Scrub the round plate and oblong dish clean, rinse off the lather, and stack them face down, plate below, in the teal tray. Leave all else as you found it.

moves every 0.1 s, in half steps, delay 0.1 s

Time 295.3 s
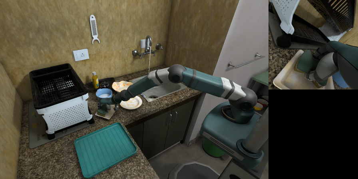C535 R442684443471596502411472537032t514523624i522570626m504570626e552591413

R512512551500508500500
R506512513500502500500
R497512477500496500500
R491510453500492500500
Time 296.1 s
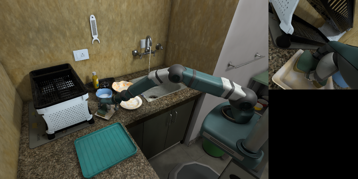C535 R442684443470595502412472537032t514523624i522570626m504570626e552591414

R514512550500508500500
R506512513500502500500
R496512475502496499500
R491510453502492499500
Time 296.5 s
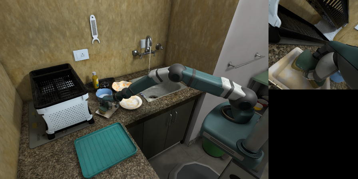C535 R444684450471596503413472541032t517523625i522570626m504570626e553591416

R491510453502492499500
R499512488500498500500
R507512528500504500500
R512512551500508500500
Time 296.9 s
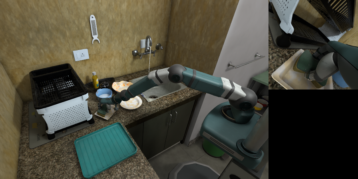C535 R442684443471596502411472537032t515523624i522570626m504570626e552591414

R514512550500508500500
R506512513500502500500
R496512475500496500500
R490510452502492499500
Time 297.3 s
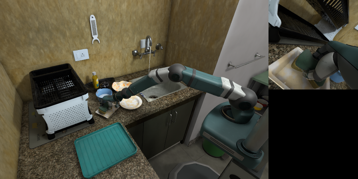C535 R444684450471596503413472541032t517523625i522570626m504570626e553591416

R490512452502492499500
R497512487500498500500
R510512528499506498500
R514512550499508498500
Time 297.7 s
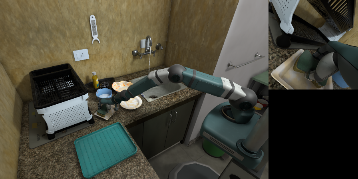C535 R442684443471596502411472537032t514523624i522570626m504570626e552591414

R513512549500508500500
R504512515500502500500
R496512475502496499500
R491512453502492499500
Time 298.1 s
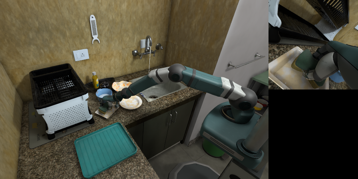C535 R444684450471596503413472541032t517522625i522571626m504570626e553591416

R490510449500492500500
R493512465
hold
hold
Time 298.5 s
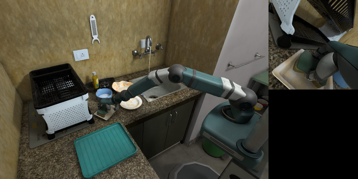C535 R442684442471596502411472537032t513523624i522570626m504570626e552591413

hold
R505512519500502500500
R512512541500506500500
R515512554500508500500
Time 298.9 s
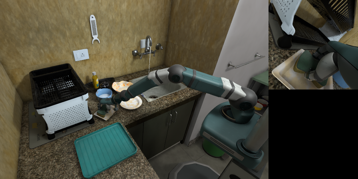C535 R442684443471596502411472537033t515523625i522571626m504570626e552591413

R512512551500508500500
R504512515500502500500
R497512477502496499500
R493512455502492499500
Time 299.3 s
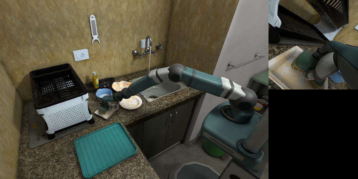C535 R443684450470595503413472541032t517523625i522571626m504569626e553591416

R490510452500492500500
R498512484500498500500
R507512528499504498500
R512512551499508498500
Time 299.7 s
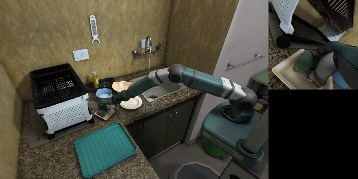C535 R442684443470595502412472537032t514523624i522571626m504570626e552591414

R514512550500508500500
R506512513500502500500
R496512475502496499500
R490510452502492499500
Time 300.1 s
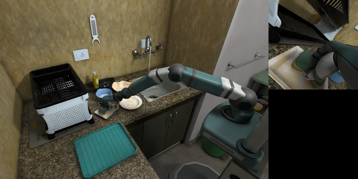C535 R444684450471596503413472541032t517523625i522571627m504570626e553591416

R490510452500492500500
R499512488500498500500
R508512529500504500500
R514512550500508500500
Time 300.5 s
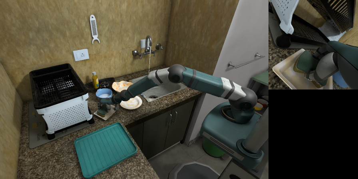C535 R442684443471596502411472537032t515523624i522571627m504570626e552591414

R513512549500508500500
R506512513500502500500
R496512475502496499500
R491510453502492499500
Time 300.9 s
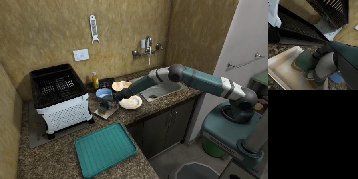C535 R444684450471596503413472541032t517523625i522571627m504570626e553591416

R490510452500494500500
R497512487500498500500
R507512528499504498500
R514512550499508498500
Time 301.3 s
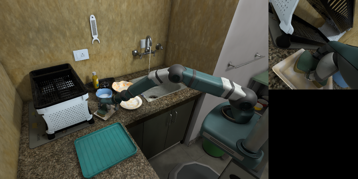C535 R442684443470596502412472537032t514523624i522571627m504570626e552591414

R514512550500508500500
R506512513500502500500
R497504480502496499500
R496464475
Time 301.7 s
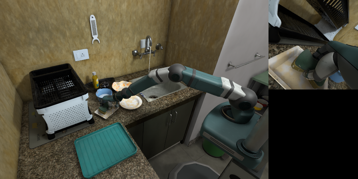C535 R444684450471596503413472541032t517523625i522571627m504570626e553591416

R497426487
R500434497
R502472499500500500500
hold
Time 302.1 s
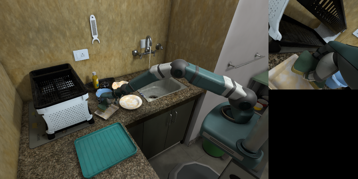C535 R443674447471596503412472539036t515519625i522570626m504570626e555584414

hold
hold
hold
R502468503
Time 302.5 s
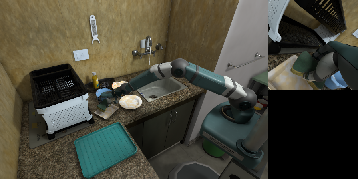C535 R443673447471596502412473539036t515519625i522570626m504570626e555583414

R508440507500500497500
R530438519500502490500
R553456535500502480500
R566472545497504474500
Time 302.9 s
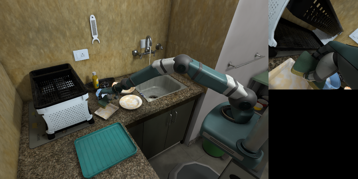C535 R446664448474596503412475539036t515519625i522570626m504570626e558576414

R571478548496504472500
R575480550496502472500
R570484547497502474500
R545490531498502484500
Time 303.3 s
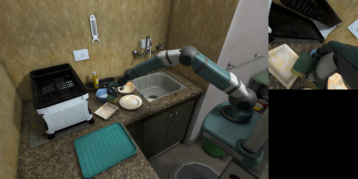C535 R461659458493600501409493542036t515519625i522570626m504570626e564567418

hold
R502500503500500497500
hold
hold
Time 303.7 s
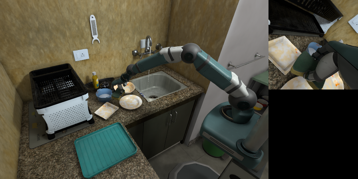C535 R467658462500600500409500542036t515519625i522570626m504570626e566565419

R469520486506492508500
R439540471514484514500
R425550463518480519500
R425548463519480521500
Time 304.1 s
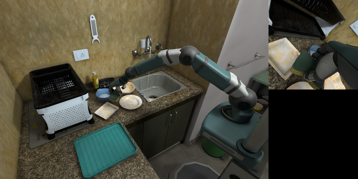C535 R461662459495600505407494537036t515519625i522570626m504570626e563570418

R429548465519482521500
R433552466515484519500
R453556476511490514500
R474558487506494508500
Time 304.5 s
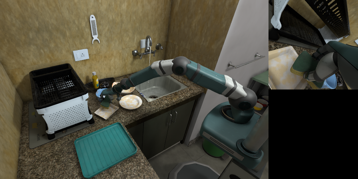C535 R445672453481597515405478523036t515519625i522570626m504570626e556583416

R491558495
R499554496
R511534489
R518524478500498500500
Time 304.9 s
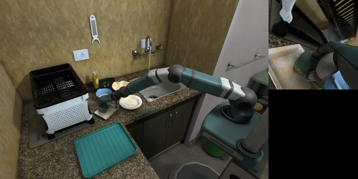C535 R442682451476596518406473520035t514519625i521569626m504569626e553593416

R501518466502494499500
R489514460500494497500
R500512487499498498500
R517512522499506498500
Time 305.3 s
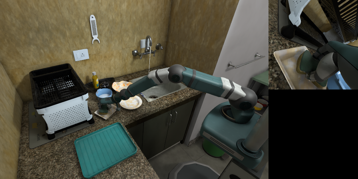C535 R442684446476595518405473516033t510522624i522570626m504570626e552592414

R528512542499508498500
R528512542500508500500
R509514511500502500500
R487514477500496500500
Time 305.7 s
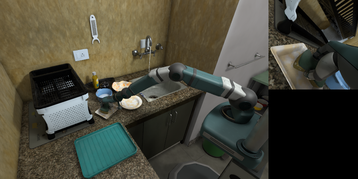C535 R446684451477596518406473520031t517524624i522571627m504570626e554589416

R475514459500492500500
R477514457500494500500
R496514488499498498500
R515512522499504498500
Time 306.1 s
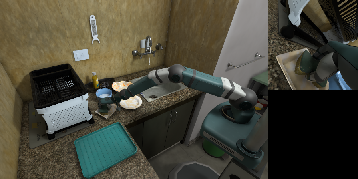C535 R442684446476596517405473517033t509522624i522570626m504570626e552591414

R526512543500508500500
R526512543500508500500
R509514511500502500500
R487514477500496500500
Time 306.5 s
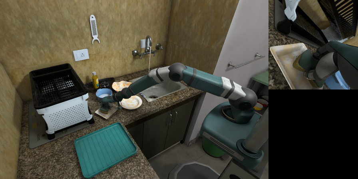C535 R446684451477596518406473520031t517524624i522571627m504570626e554590416

R477514457500492500500
R477514457500492500500
R496514488500498500500
R516512523500504500500
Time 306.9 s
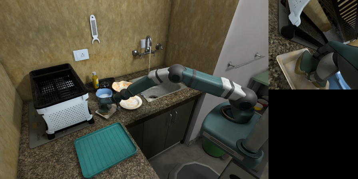C535 R442684446476596517405473517033t509522624i522570626m504570626e552591414

R526512543499508498500
R526514543499508498500
R509514511500502500500
R489514476500496500500
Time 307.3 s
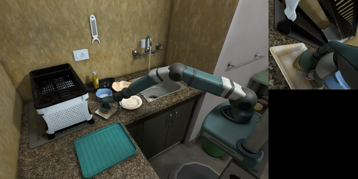C535 R446684451477596518406474520031t517524624i522571627m504570626e554590416

R477514457500492500500
R477514457500492500500
R494514487500498500500
R515512522500504500500
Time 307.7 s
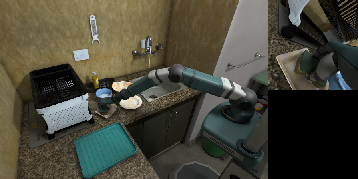C535 R443684446476596517405473517033t509522624i522570626m504570626e552591414

R526512543500508500500
R526514543500508500500
R509514511500502500500
R491514482499496498500
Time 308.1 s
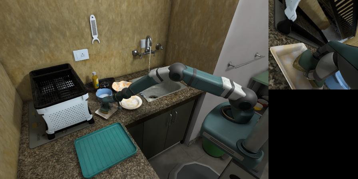C535 R446684451476596518406473520031t517524624i522571627m504570626e554590416

R487514477
R493514488500498500500
hold
hold
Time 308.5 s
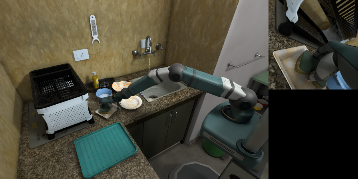C535 R444684449477596518405473519034t511522624i522571627m504570626e553590415

R490512477500496500500
R483512465
R496512488
R515512522500504500500
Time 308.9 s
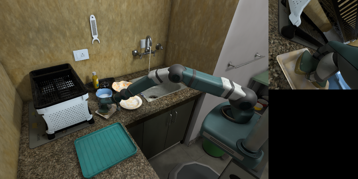C535 R442684446476596517405473517034t510521624i522570626m504570626e552591414

R526512543500508500500
R526512543499508498500
R509512511499502498500
R488512479500496500500
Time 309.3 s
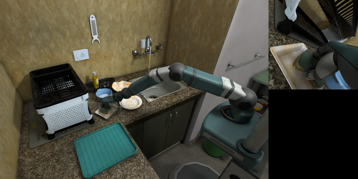C535 R446684451477596518406473520032t517524624i522571627m504570626e554590416

R478512459500494500500
R477512457500494500500
R494512487500498500500
R515512522500504500500
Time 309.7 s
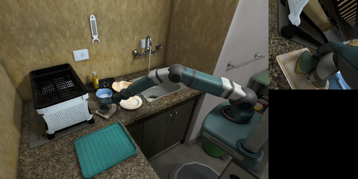C535 R443684446476596517405474517034t510521624i522570626m504570626e552591414

R526512543500508500500
R526512543500508500500
R509512511500502500500
R487512477500496500500
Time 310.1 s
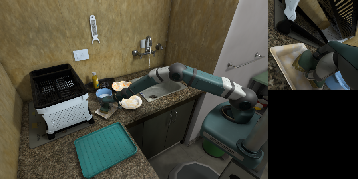C535 R446684451477596518406473520032t517524624i522571627m504570626e554589416

R477512457502492499500
R477512457500492500500
R494512487500498500500
R515512522500504500500
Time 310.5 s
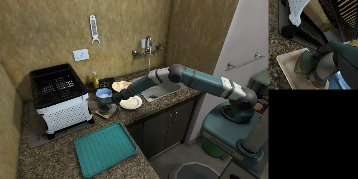C535 R443684446476596517405473517034t510521624i522570626m504570626e552591414

R526512543500508500500
R526512543499508498500
R509512511499502498500
R488512479500496500500
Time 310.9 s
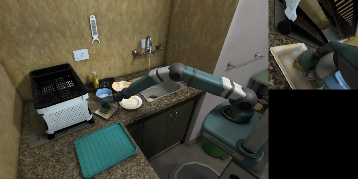C535 R446684451477596518406473520032t517524624i522571627m504570626e554590416

R477512457500492500500
R477512457500494500500
R496512488500498500500
R516512523500504500500
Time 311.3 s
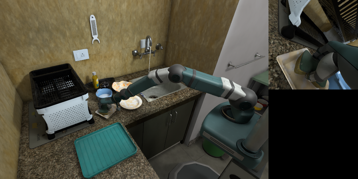C535 R442684446476596517405474517034t510521624i522570626m504570626e552591414

R526512543500508500500
R526512543500508500500
R509512511500502500500
R487512477500496500500
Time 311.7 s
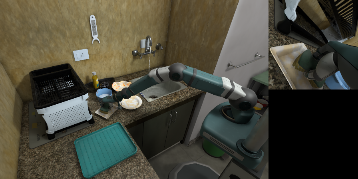C535 R446684451477596518406473520032t517524624i522571627m504570626e554589416

R477512457500492500500
R477512457
R496512488
R515512522499504498500
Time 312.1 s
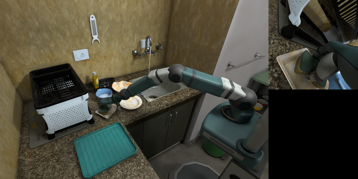C535 R442684446476596517405473517034t510521624i522570626m504570626e552591414

R526512543499508498500
R526512543500508500500
R509512511500502500500
R487512477502496499500
